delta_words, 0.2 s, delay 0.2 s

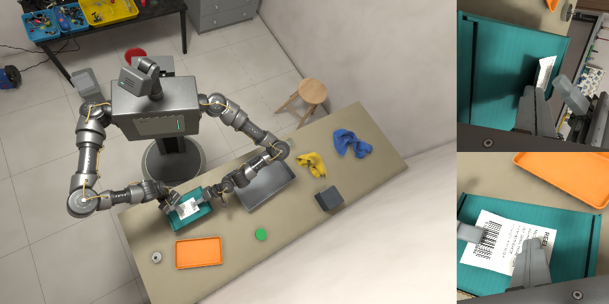R -71 1257 120, 53 76 -37, -58 0 -81, 0. L 5 1264 161, -75 52 -42, -46 -85 -25, 0. Base. Camera 1367, 13 93 34, 99 -14 0

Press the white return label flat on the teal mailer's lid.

R right 1 down 20 tipaway 0 open 4 L away 1 tipaway 0 B500500500
